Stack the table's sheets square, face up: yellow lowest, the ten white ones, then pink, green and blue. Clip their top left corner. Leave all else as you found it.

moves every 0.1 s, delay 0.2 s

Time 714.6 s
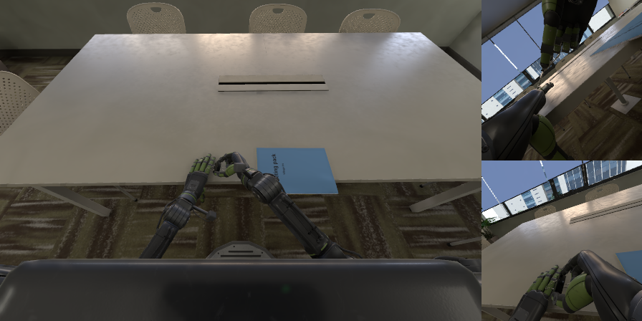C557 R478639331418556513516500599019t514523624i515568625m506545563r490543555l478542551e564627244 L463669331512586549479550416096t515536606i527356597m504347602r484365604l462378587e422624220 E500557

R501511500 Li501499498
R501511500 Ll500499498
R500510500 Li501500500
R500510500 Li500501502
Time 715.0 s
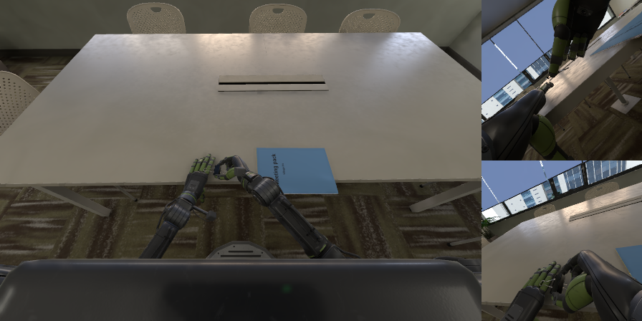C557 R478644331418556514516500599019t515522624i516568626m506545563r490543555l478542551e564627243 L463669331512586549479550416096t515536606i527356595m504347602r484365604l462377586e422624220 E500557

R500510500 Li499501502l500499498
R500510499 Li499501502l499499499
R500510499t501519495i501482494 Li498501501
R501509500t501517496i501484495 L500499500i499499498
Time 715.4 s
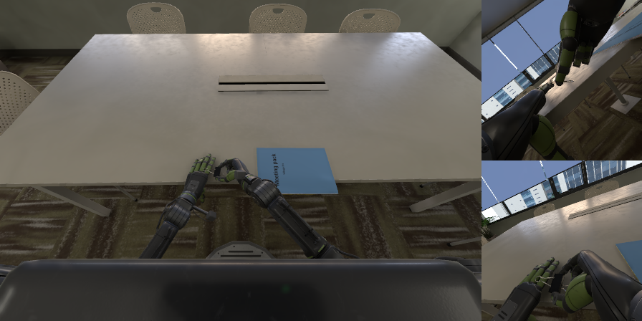C557 R478649331418556513516500599019t515523624i516568626m506545563r490543555l478542551e564628242 L463669331512586549479550416096t515536606i527357598m504347602r484365604l463379588e422624220 E500557

R501513499t501521494i502481494e501499501 Li500499498l500499498
R501516499t500524493i503477493e501499501 Li501499498
R502516499t499527491i503474491 Li503498497
Rt500530490i504471488 Li504497497l500499499
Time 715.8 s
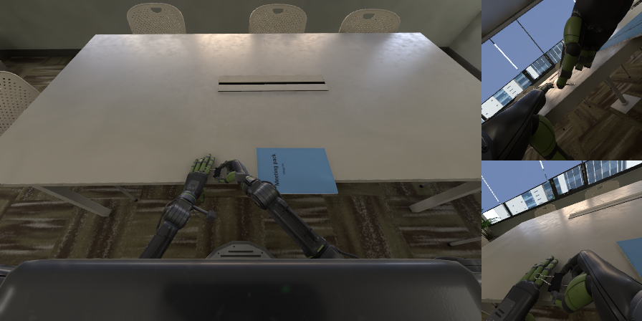C557 R478651331417554514516498599018t519523624i516567625m506545563r490543555l478542551e564627243 L463670331512587549479550416096t515536606i525358598m504347602r484365604l462378588e422624220 E500557

Rt500533488i505468486 Li504499498
Rt499534487i505467485 Li503499499
Li501499499l499499499
Li499500500l499499498
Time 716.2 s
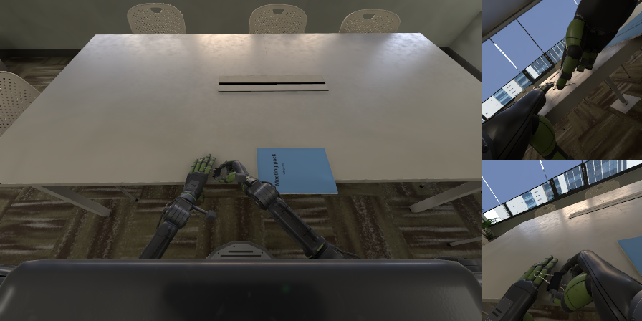C557 R478652332417554514516498599016t522525624i518566625m506545563r490543555l478542551e564627243 L463670332512587548479550416096t515536606i529357597m504347602r484365604l462378587e422624221 E500557

L503496500i498500500
R502511498 L505494500i497500500
L507492500i498498498l500499498
L508491500i500498497l500499498
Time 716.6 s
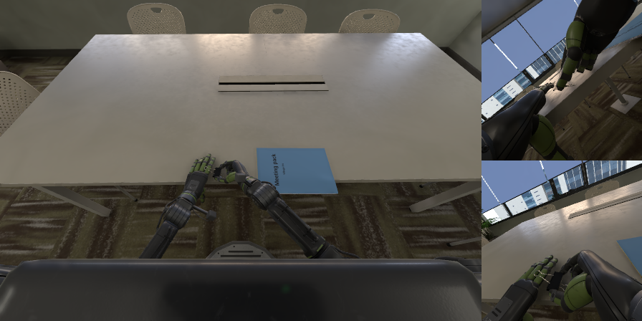C557 R478652332417554514516498599016t522525623i518566625m506545563r490543555l478542551e564627243 L464669331513587549479550416096t515536606i525357598m504347602r484365604l462379588e423624220 E500557

L508491501i503498498
L509491501i504499498l500499499
L507492501i504499498
L505495500i504499498
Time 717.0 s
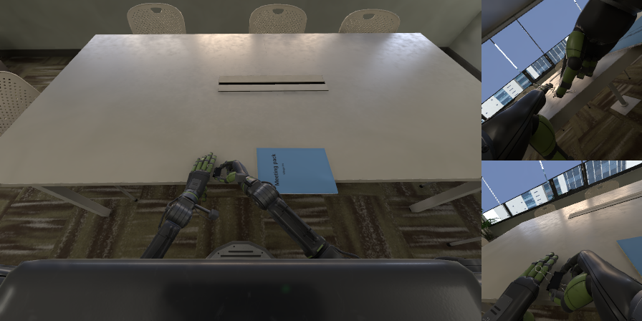C557 R478652332417554514516498599016t522525623i518566625m506545563r490543555l478542551e564627243 L466666332513586549480550416096t515536606i525357597m504347602r484365604l463380589e424625220 E500557

Li504498498l499499499
Li504499499l499499499
hold
Li503501501l500499498
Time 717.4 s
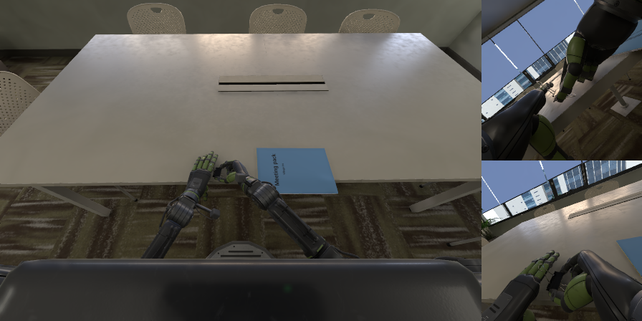C557 R478652332417554515516498599016t522525623i518566625m506545563r490543555l478542551e564627243 L467665332513586549480550416096t515536606i527356596m504347602r484365604l462378587e424625221 E500557

L504498500
L506495500i502501501
L507493500i501500499l500499499
L508493500i501499498
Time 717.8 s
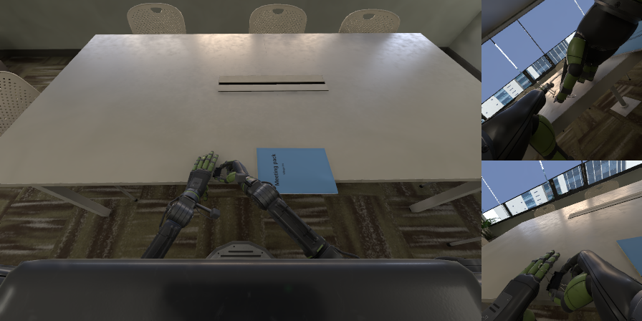C557 R478652332417554515516498599016t522525623i518566625m506545563r490543555l478542551e564627243 L468664332513586549480550416096t515536606i527357598m504347602r484365604l463379588e424625221 E500557

L509494500i500497497
L509494500i500498497l499499499
L509495500i500498498l499499499
L509497500i501499498
